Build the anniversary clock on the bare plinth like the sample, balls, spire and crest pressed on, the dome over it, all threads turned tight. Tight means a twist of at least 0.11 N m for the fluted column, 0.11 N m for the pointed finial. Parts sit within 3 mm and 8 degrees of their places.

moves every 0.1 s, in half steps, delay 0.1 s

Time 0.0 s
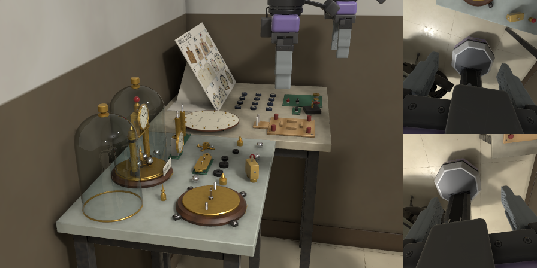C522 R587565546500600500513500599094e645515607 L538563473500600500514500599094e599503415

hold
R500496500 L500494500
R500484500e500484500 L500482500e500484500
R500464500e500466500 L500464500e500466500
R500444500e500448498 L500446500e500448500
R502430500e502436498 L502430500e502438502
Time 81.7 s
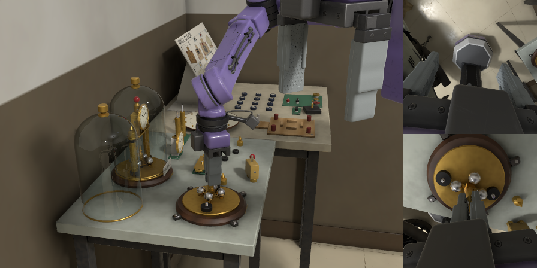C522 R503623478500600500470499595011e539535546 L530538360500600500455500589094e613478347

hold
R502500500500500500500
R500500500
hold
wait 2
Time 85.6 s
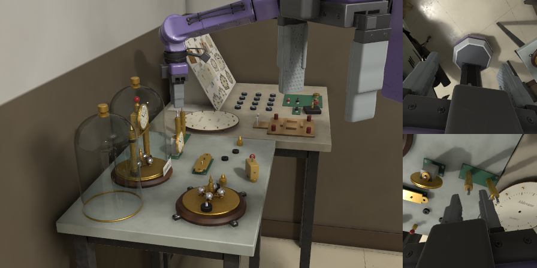C522 R478608572500600500470500595029e558533560 L530538361500600500455500589094e612478347

R498572496
R500572498
R500562500
R500540500
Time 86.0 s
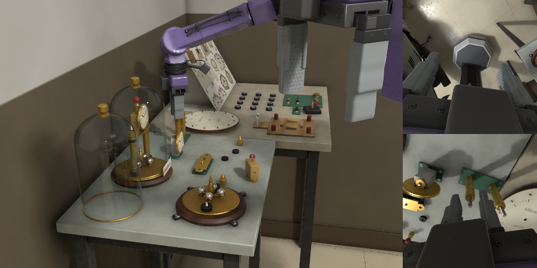C522 R477618572500600500470500595029e555533558 L530538361500600500455500589094e612478347

hold
hold
R502502500500500500471
hold
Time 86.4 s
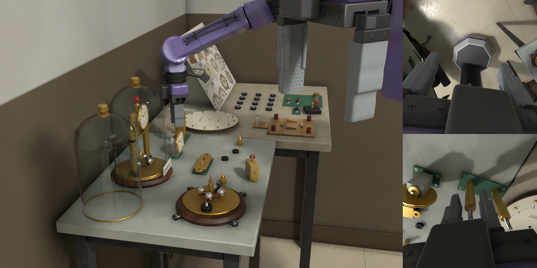C522 R477623572500600500470500595029e553534557 L530538361500600500455500589094e612478347

hold
hold
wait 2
R500480500
R500458498500492500500
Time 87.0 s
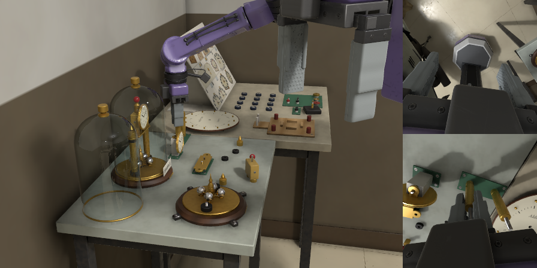C522 R477623572500600500470500595015e553534557 L530538361500600500455500589094e612478347

R502430492500462500500
R507412484500424500500
R514410463500390500500
R521418443500370500500
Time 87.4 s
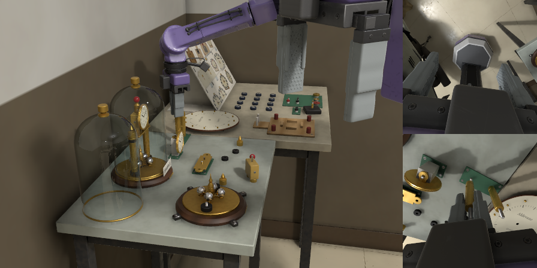C522 R478613571500600500450500587015e557533559 L530538361500600500455500589094e612478347

R527438416500360500500
R534456394500356500500
R539472376500354500500
R544482365500352500500
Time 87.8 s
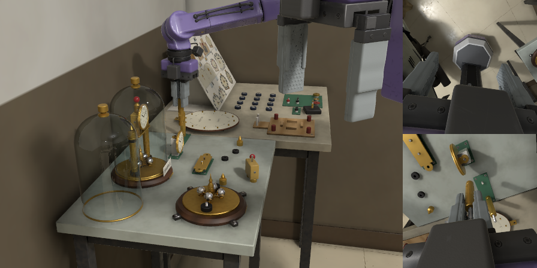C522 R482604558499600500405499532015e564534563 L530538361500600500455500589094e612478347

R546486359500352500500
R548488357500352498500
R548488357500354498500
R548488357500354498500
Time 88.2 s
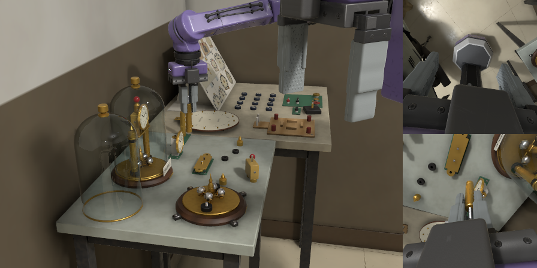C522 R488602538499600500410500457015e568535564 L530538361500600500455500589094e612478347

R548488357498354498500
R550490359498354498500
R550490359498354498500
R548492359498354498500
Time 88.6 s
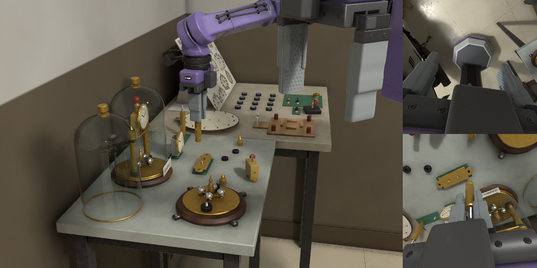C522 R495600516500600500465500406015e565535563 L530538361500600500455500589094e612478347

R544500369498354500500
R541516383500354500500
R533540406500354500500
R526564430500358500500
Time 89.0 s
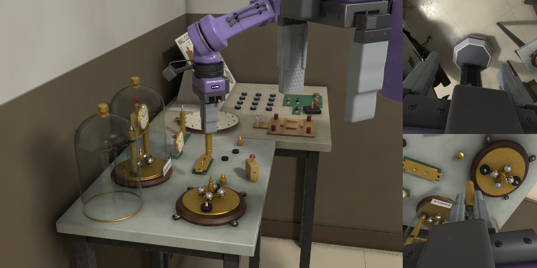C522 R502600497500600500540500408015e557533560 L530538360500600500455500589094e612478347

R516574457500382498500
R509572477498412500500
R504552492498448500500
hold
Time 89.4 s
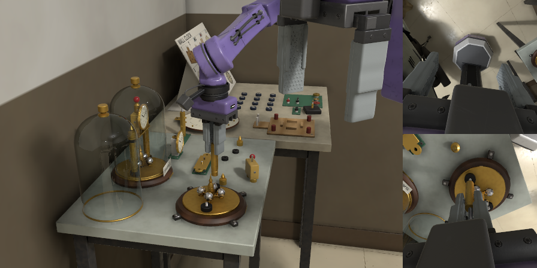C522 R504611489501600501585500448015e550532555 L530538360500600500455500589094e612478347

hold
hold
hold
R500500500
hold
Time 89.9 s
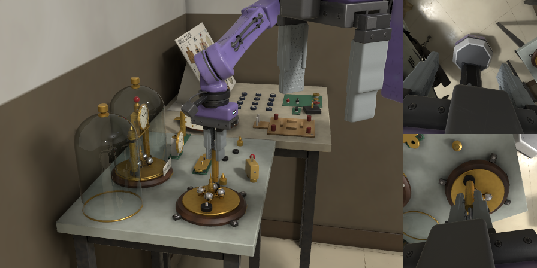C522 R504613489500600500589500454015e550532555 L530538360500600500455500589094e612478347

R500504498
R498508498
R498514498
R498514500
R500512500
